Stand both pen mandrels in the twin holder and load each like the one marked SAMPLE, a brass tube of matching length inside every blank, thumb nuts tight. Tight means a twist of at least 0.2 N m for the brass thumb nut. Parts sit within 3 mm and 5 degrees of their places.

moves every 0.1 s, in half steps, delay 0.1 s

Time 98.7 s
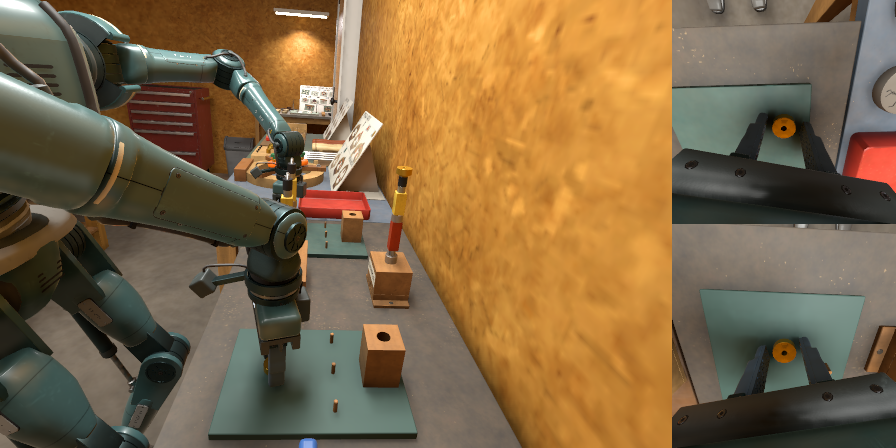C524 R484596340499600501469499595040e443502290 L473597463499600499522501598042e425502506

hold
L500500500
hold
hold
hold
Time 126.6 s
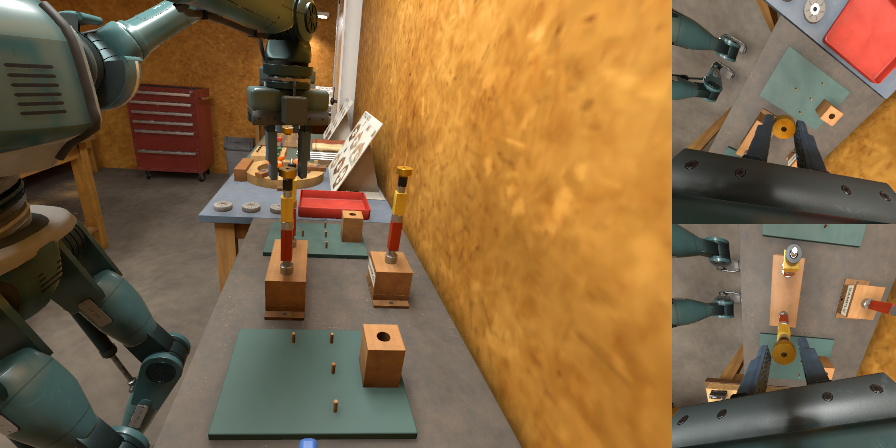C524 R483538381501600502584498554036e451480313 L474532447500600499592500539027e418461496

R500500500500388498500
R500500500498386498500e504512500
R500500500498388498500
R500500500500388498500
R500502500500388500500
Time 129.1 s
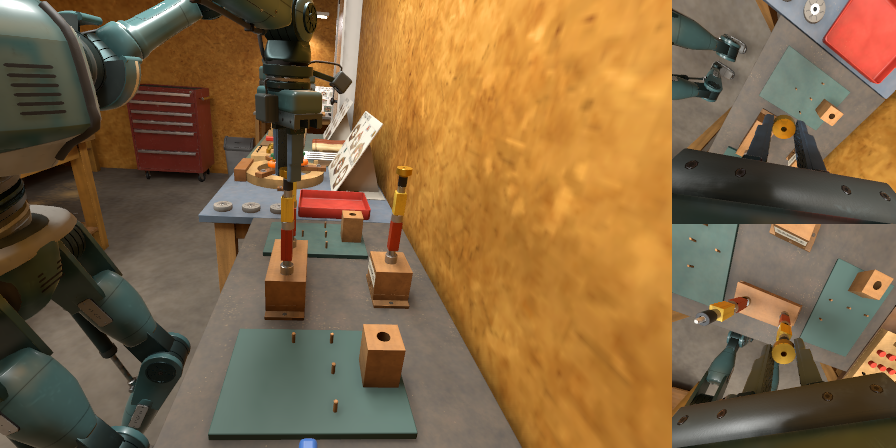C524 R483538382501600501542501409027e448472316 L474532447500600499592500539027e418461496

R500502500500610502500
R500502500500612502500
R500502500502612502500
R500502500502612502500e489474511
R500502500500612502500
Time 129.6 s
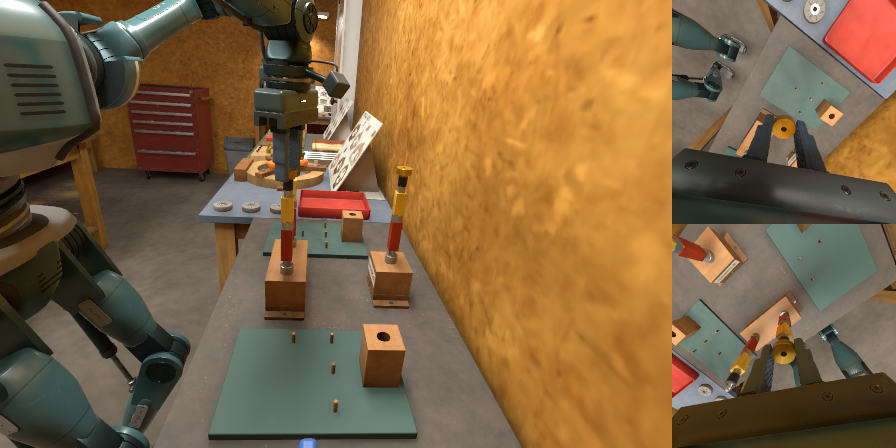C524 R483538382501600502443502418027e446466318 L474532447500600499592500539027e418461496

R500502500500612502500
R500502500500612502500
R500502500500612502500
R500502500500614502500
R500502498500606502500
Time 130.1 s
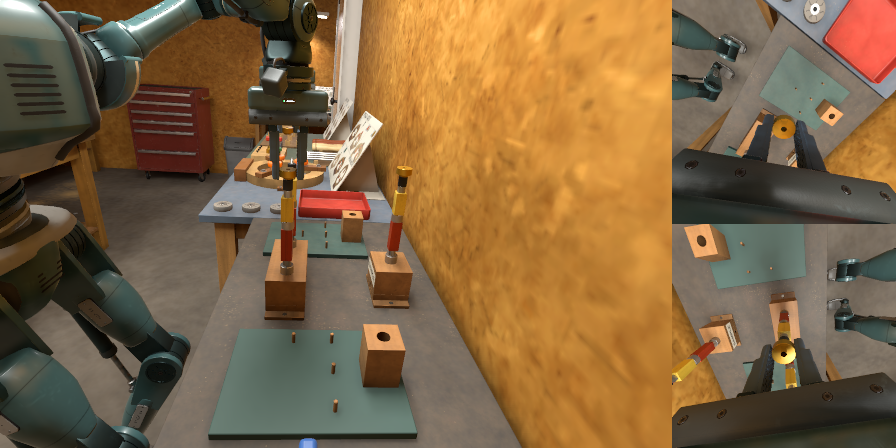C524 R483538382501600502400501508027e443459323 L474532447500600499592500539027e418461496

R498502498500566502500
hold
hold
R500502500
R500502500500492502510
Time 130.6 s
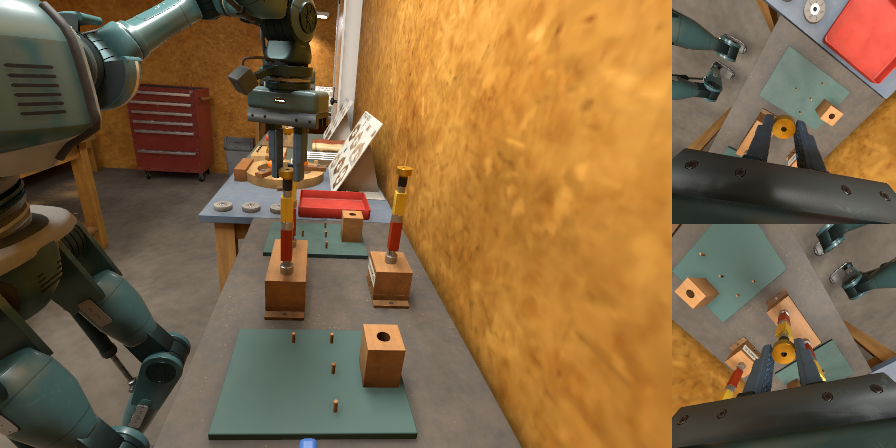C524 R483538382501600502407500536027e441457324 L474532447500600499592500539027e418461496

R500502500500456500509
R500502500500414500500
R500500500500396500500e513520485
R500498500500392498500
R500498502500392498500
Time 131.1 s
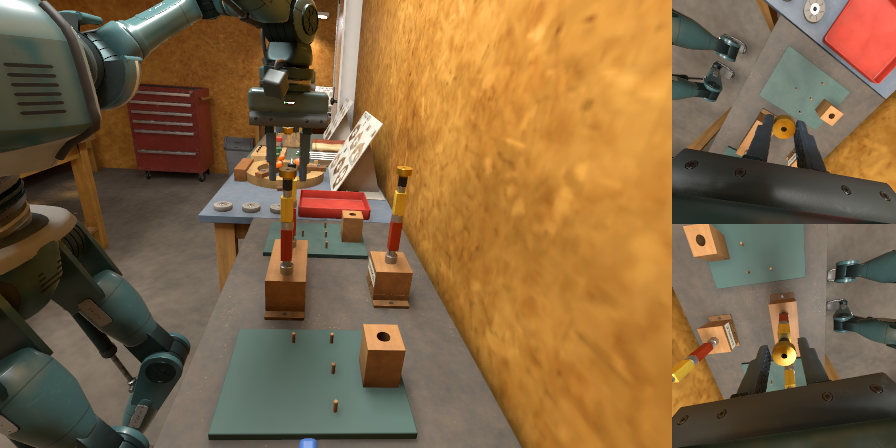C524 R483538382501600502406501465036e444462321 L474532447500600499592500539027e419461496

R500500500500394498500
R500500500500392498500
R500500500500392498500
R500500500500394498500
R500500500500392498500
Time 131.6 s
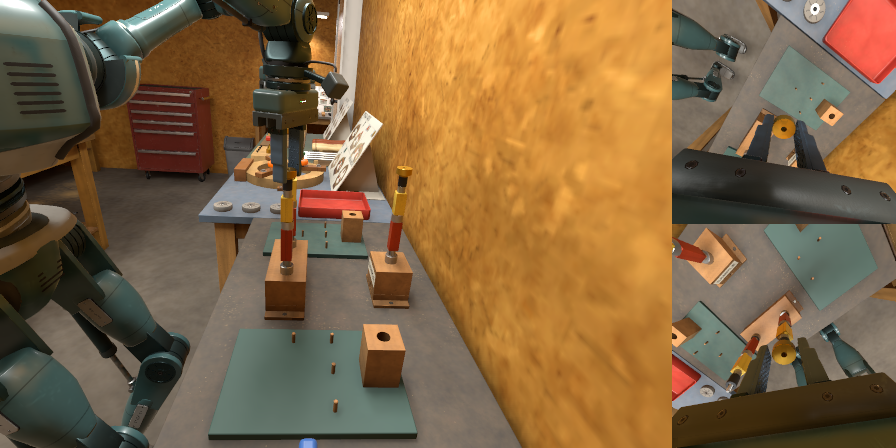C524 R483538382501600502479502402036e447469317 L474532447500600499592500539027e419461496

R500500500500392500500e506518494
R500500500500392500500
R500500502500394498500
R500500500500394498500
R500502500500392498500
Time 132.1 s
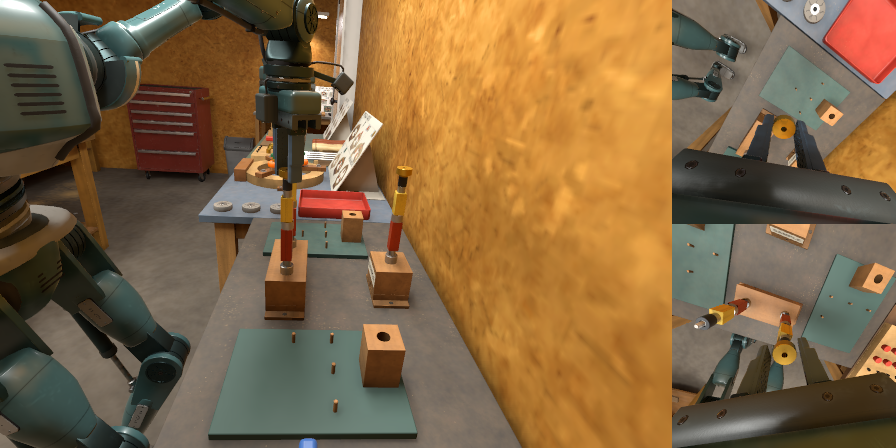C524 R483538382501600502571501429036e449474315 L474532447500600499592500539027e418461496

R500500500500392498500e506516496
R500500500500392498500
R500500500500390498500
R500502500500392500500e504514498
R500500500500392500500
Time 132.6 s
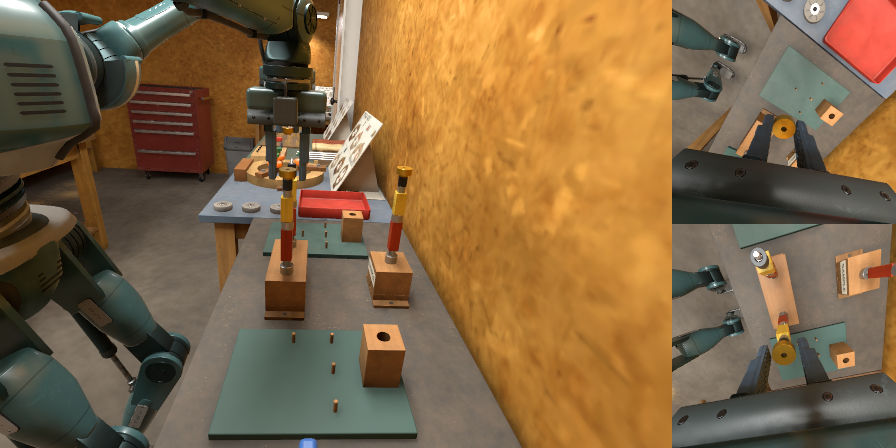C524 R483539382501600502598499522036e450479314 L474532447500600499592500539027e418461496

R500500500500392498500
R500500500500394498500
R500500500500392498500
R500500500500392498500e502508498
R500500500500392498500
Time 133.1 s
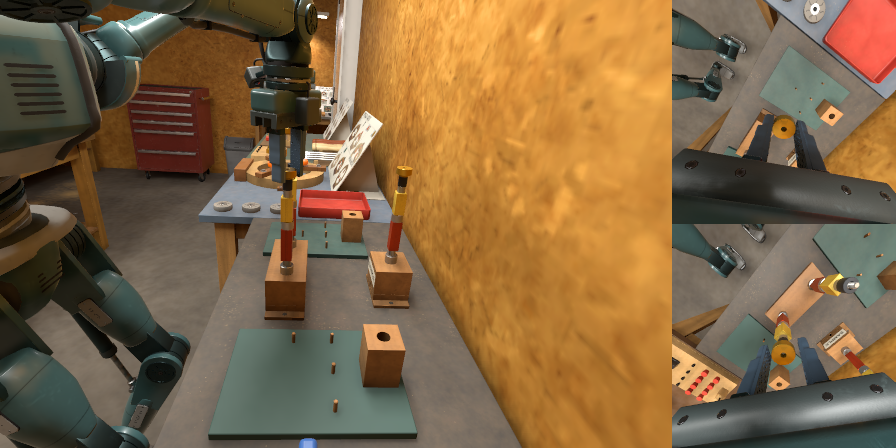C524 R483539382501600502534498594036e451483313 L474532447500600499592500539027e418461496

R500500500500406498464
R500500500500482500500
R500500500500562502500
R500500500500602502500
R500500500500610502500e496482504
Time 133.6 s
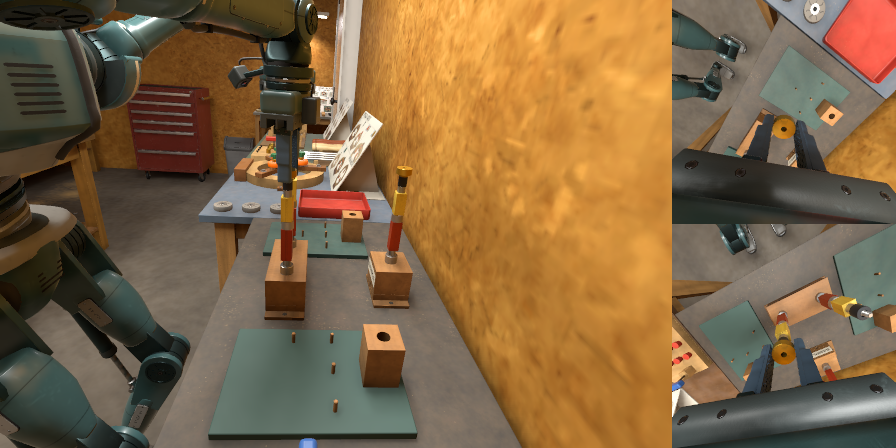C524 R483539382501600502537498593027e452483313 L474532447500600499592500539027e418461496

R498500500500608502500
R498500500500608502500
R500500500500608502500
R500500500500608502500e496484504
R500500500500608502500
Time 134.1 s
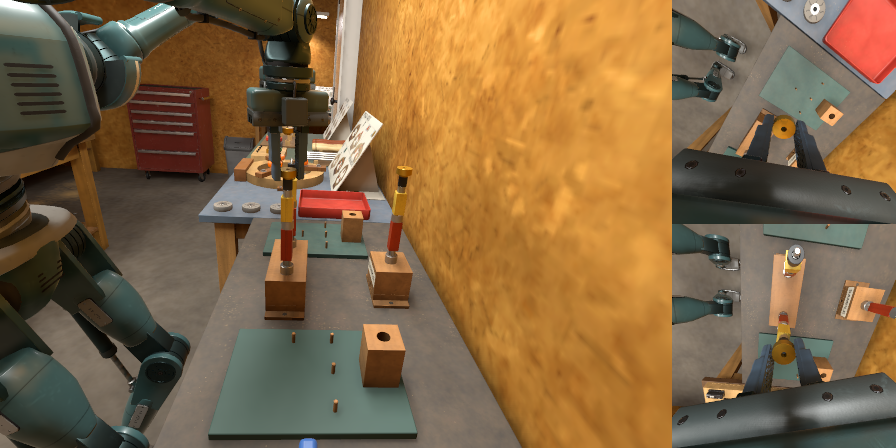C524 R483539382501600502598498518027e450479314 L474532447500600499592500539027e418461496

R498500500500608502500
R500500500500608502500e494480506
R500500500500610504500
R500500500502608504500
R500500500502608502500
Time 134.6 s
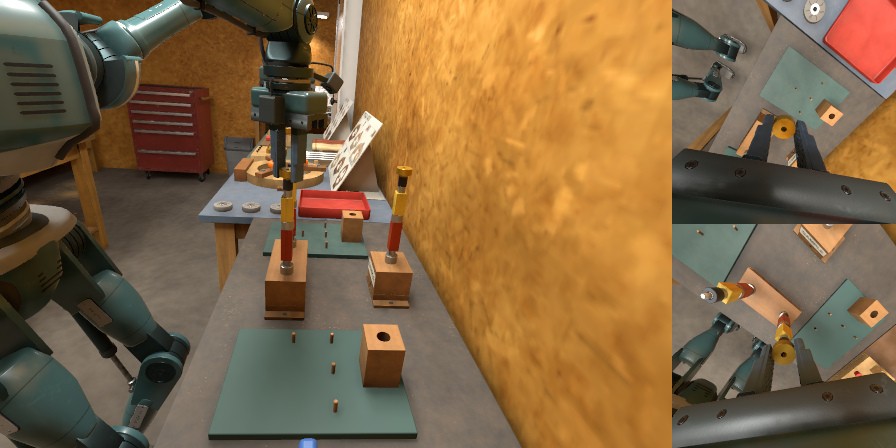C524 R483539382501600501568500427027e449474315 L474532447500600499592500539027e419461496

R498500500500608502500e492478507
R498502500500610502500
R500502500500610502500
R500502500502602502500
R500502500502576502500
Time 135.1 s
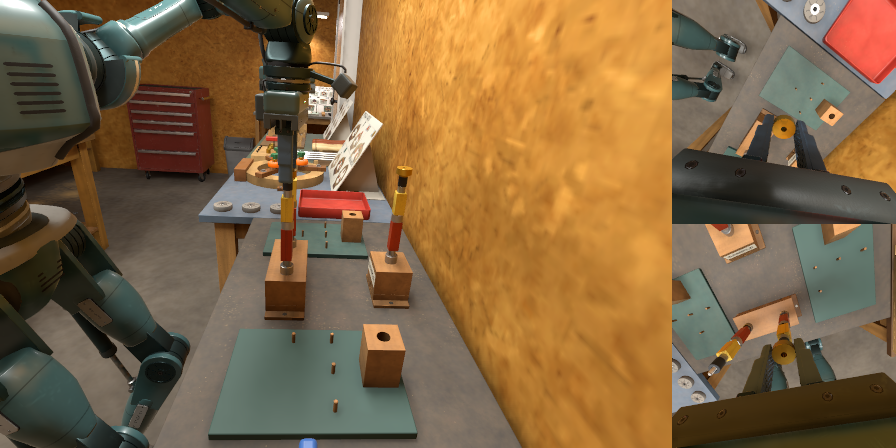C524 R483539382501600501476501403027e447469317 L474532447500600499592500539027e419461496

R500502500500548500500
R500502500500536500500e494488506
R500502500500534500500
R500502500500534500500
R500502500500532500500
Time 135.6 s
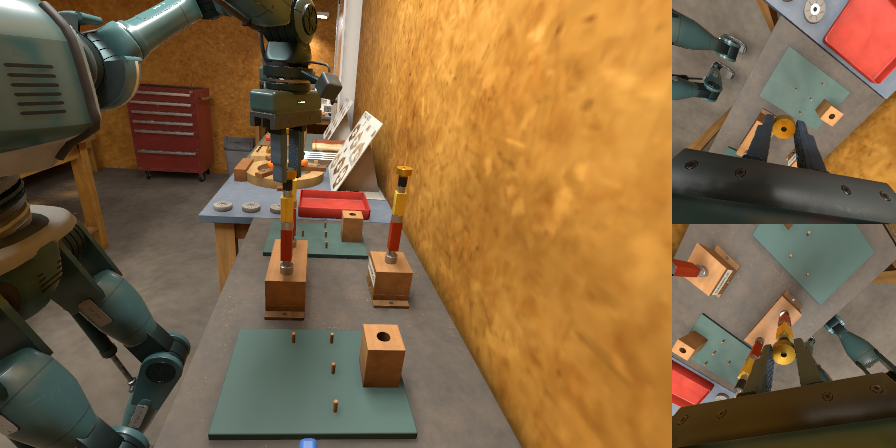C524 R483539382501600501442502419027e446466318 L474532447500600499592500539027e418461496

R500502500500532500500
R500502500500532500500
R500502500500524500500
R500502500500516500500
R500502498500512500500
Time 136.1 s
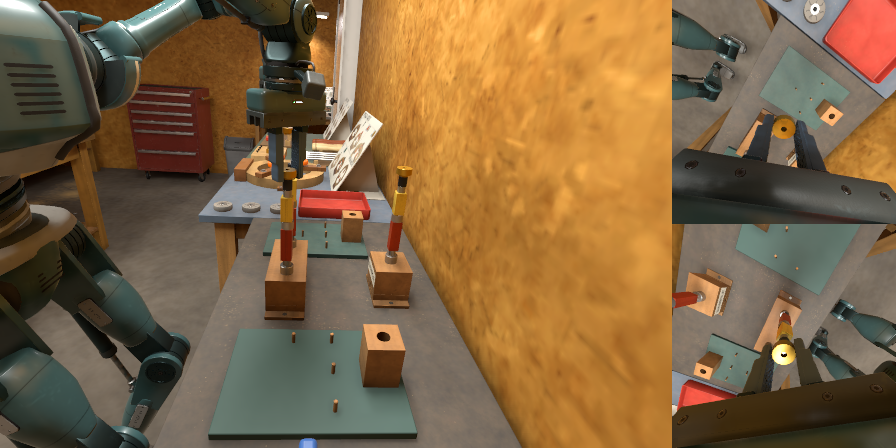C524 R483539382501600501424502435027e445465319 L474532447500600499592500539027e418461496

R500502498500512500500
R502502500500512502500
R502502500500510502500
R500502500500512500500
R500502498500512500500
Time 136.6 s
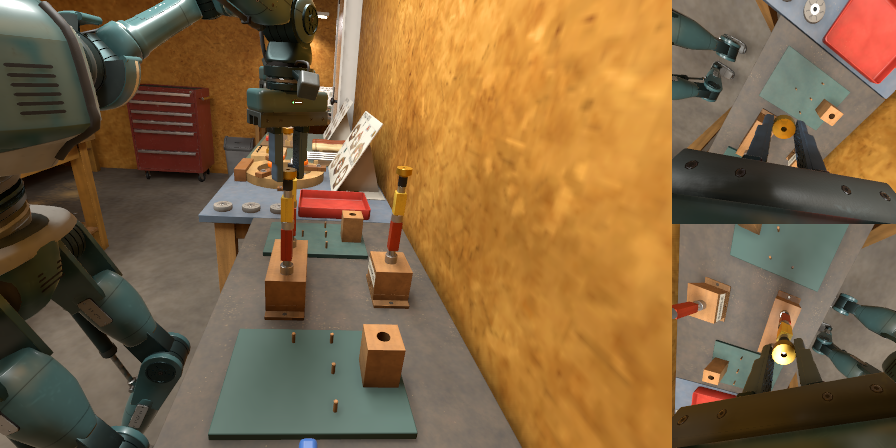C524 R483539382501600501418501442027e445464319 L474532447500600499592500539027e418461496

R500502498500512500500
R500502498500512500500
R500500500500498500500
hold
R500500500500496500500
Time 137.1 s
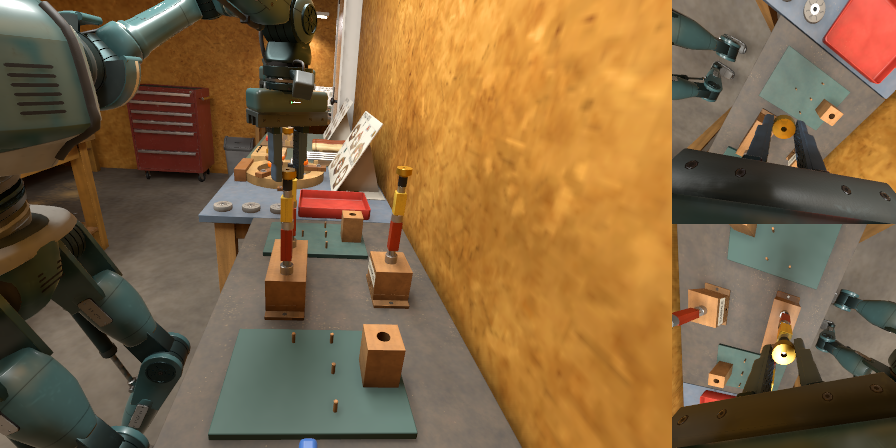C524 R483539382501600501416501445027e445464319 L474532447500600499592500539027e418461496

hold
hold
R500500500500500500513 L506500464
R500494500500500500519 L513500427
R500466494 L516500403
R497440484 L517498395
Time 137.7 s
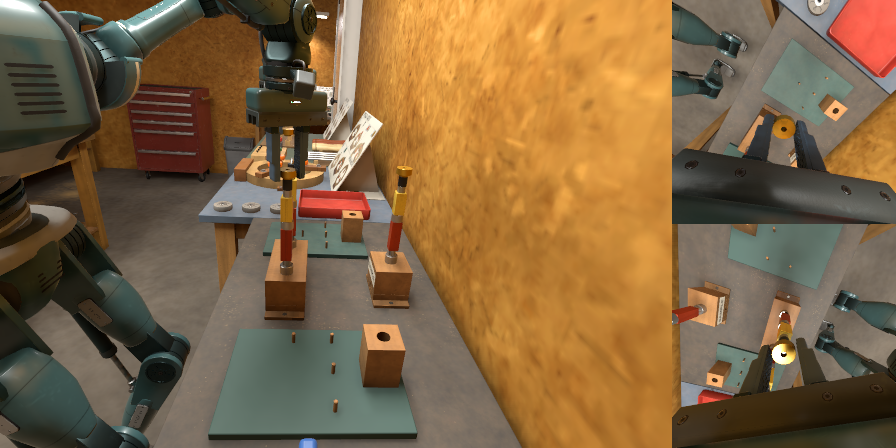C524 R483538382501600501417501445041e444463319 L476532437500600500592501539027e425459487

R483444455 L517498393
R471464422 L517500395500502500500
R467480402 L516504407
R465486398 L511504427
R465488400 L507502461
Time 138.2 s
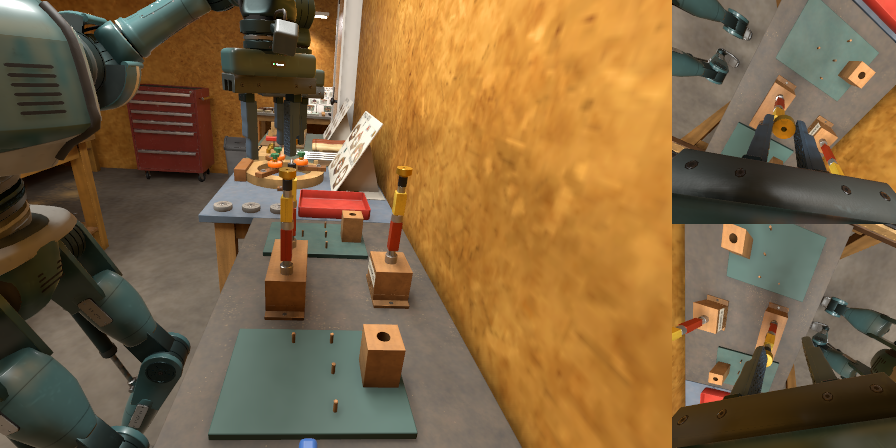C524 R477527364501600502417502445046e434460299 L480532410499600501593501538027e435460466

R465488400e440508416
R465488402 L500500500
R468490412
R480494445
R493498480
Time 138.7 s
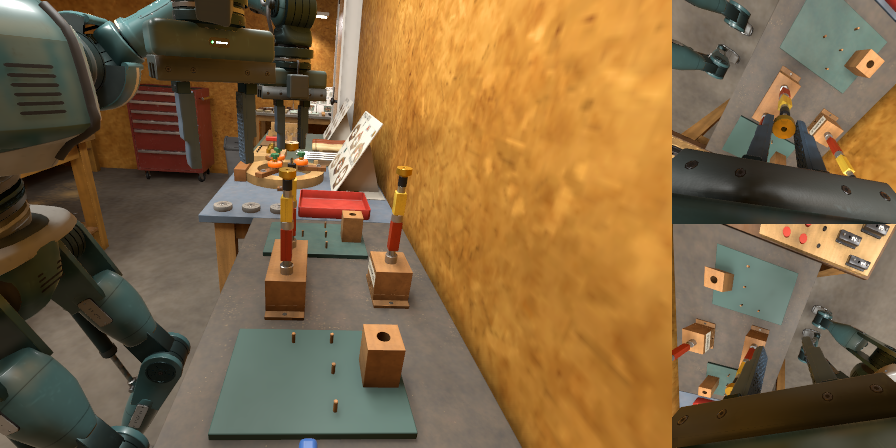C524 R468524339501600502417502445046e420464280 L480533407499600500592501538027e436460465

hold
hold
L502508500
L502516500
L502516500
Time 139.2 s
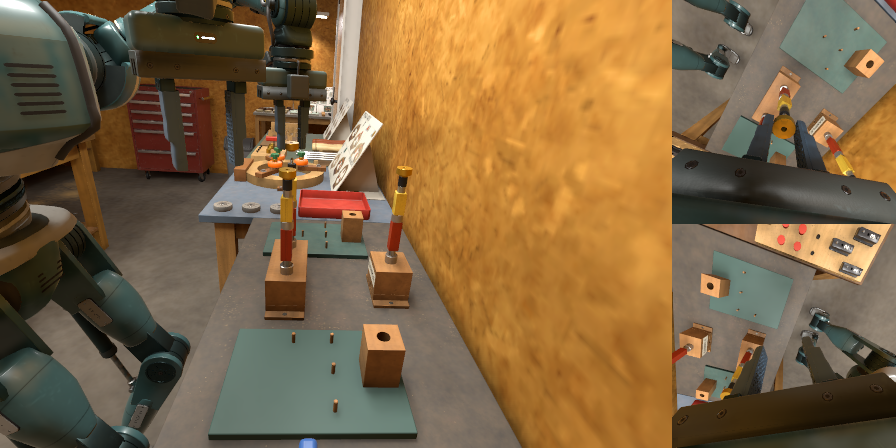C524 R468524338501600502417501445046e420464280 L481534407499600500592501538027e436461465

L502510500
L500510500
L500510500
L500508500
hold
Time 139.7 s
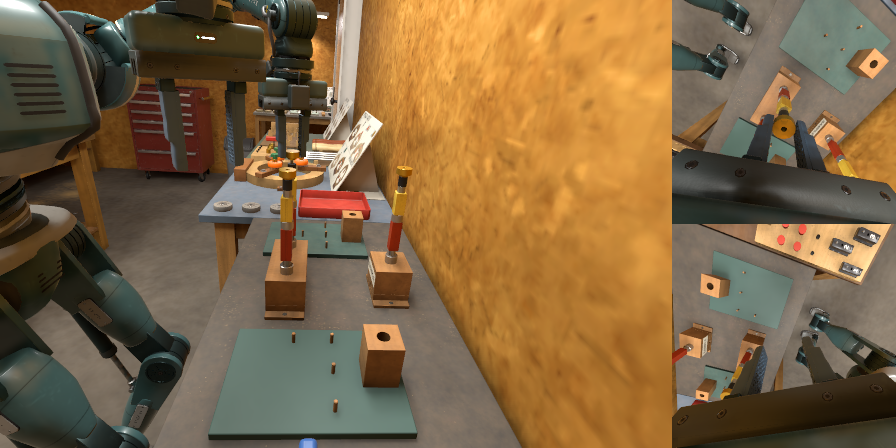C524 R468524338501600501417501445046e420464280 L481537407499600500593501538027e437462465

hold
hold
L500500500
L500502500500506500500
L500502500500542500500
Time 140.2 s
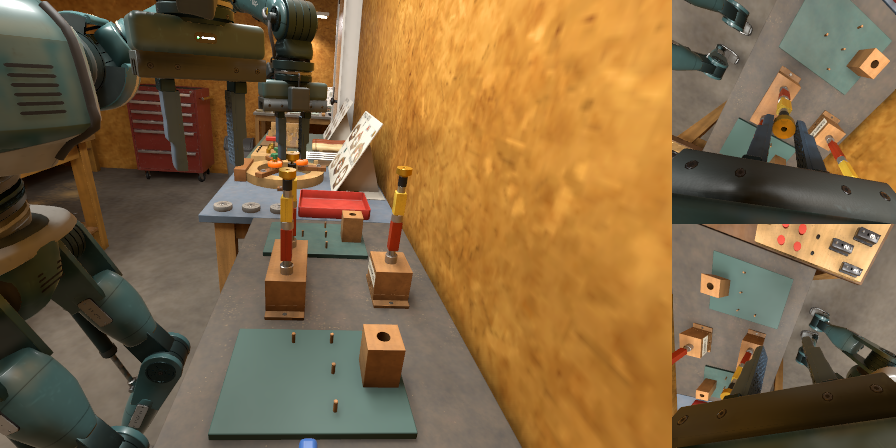C524 R468524338501600501417501445046e420464280 L481537407499600500593501536027e437462465

L500502500500582500500
L500504500500600500500
L500504500500606500500
L500504500500606500500e507520512
L500504500500606500500
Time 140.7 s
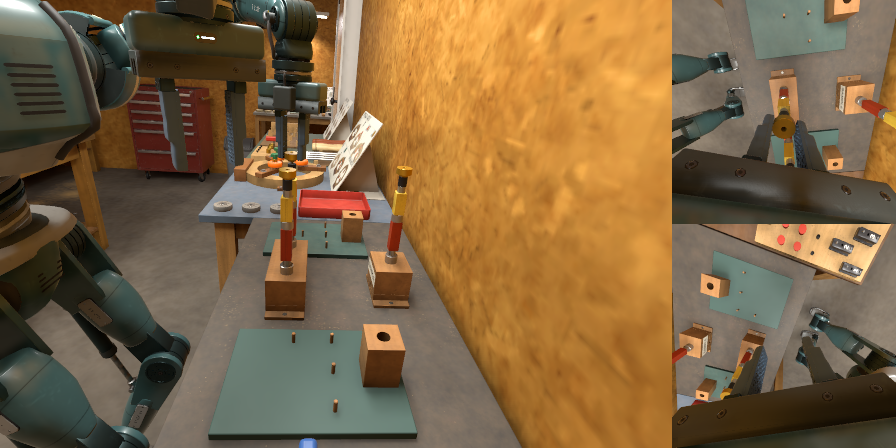C524 R468524338501600501417501445046e420464280 L481537407499600500588501452027e440467468

L500504500500604500500
L500504500500606500500
L500504500500606500500
L500504500500604500500
L500504500500606500500
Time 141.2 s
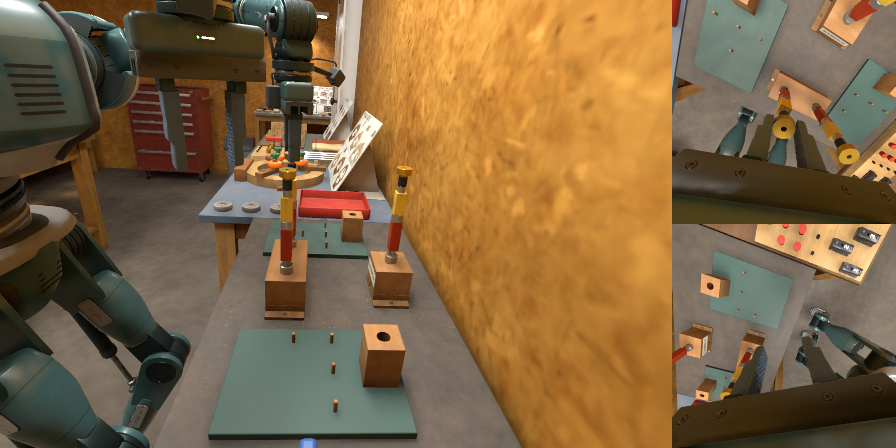C524 R468524338501600501417501445046e420464280 L481537407499600500510500400027e442473470

L500504502500606500500e505516508
L500504502500606500500
L500504500500606500500
L500504500500604500500
L500504500500606500500
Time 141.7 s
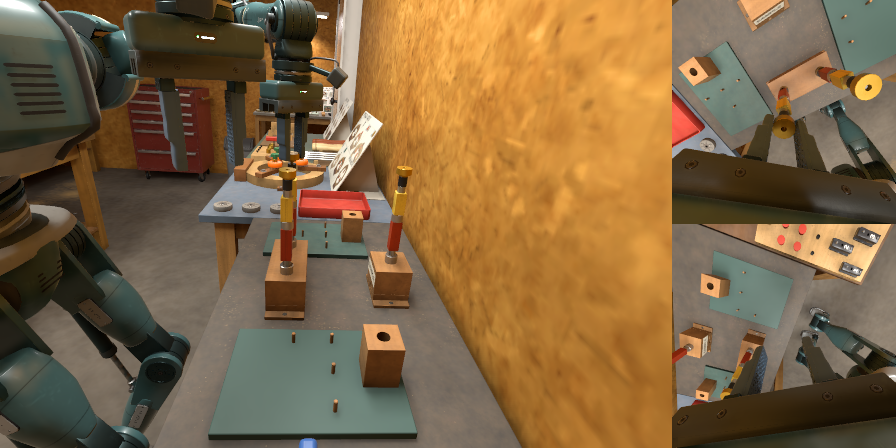C524 R468524338501600501417501445046e420464280 L481537407499600500423499436027e443478472

L500504500500606500500
L500504500500606500500e502512504
L500504500500606500500
L500504500500606500500
L500504502500606500500
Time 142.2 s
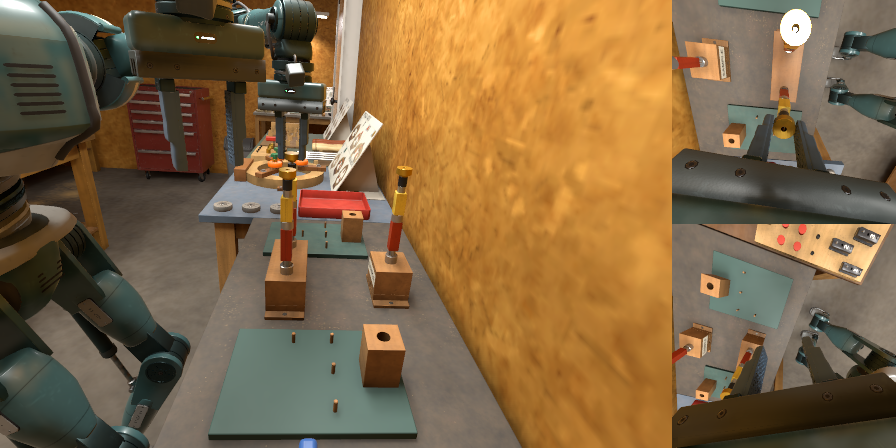C524 R468524338501600501417501445046e420464280 L481537407499600500404499529027e444482473

L500504502500604500500
L500504500500606500500
L500504500500606500500e502508500
L500504500500606500500
L500504500500604500500
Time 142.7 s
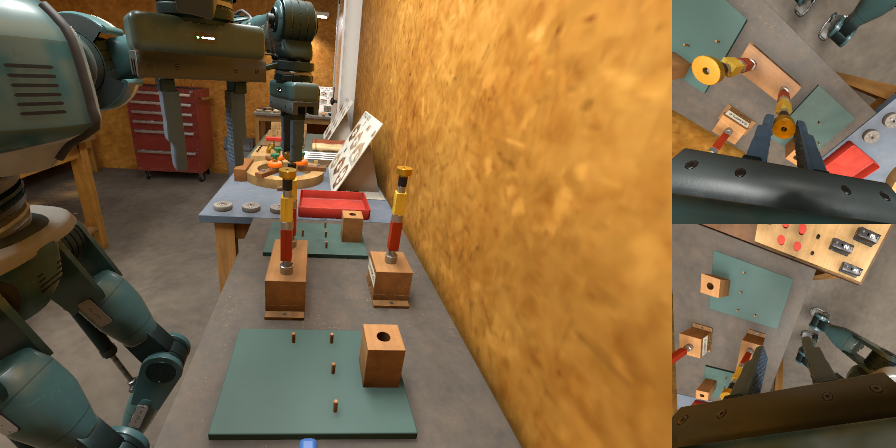C524 R468524338501600501417501445046e420464280 L481537407499600500470500595027e445485473

L500504500500606500500
L500504500500606500500
L500504500500606500500
L500504500500598500500
L500504500500562500500
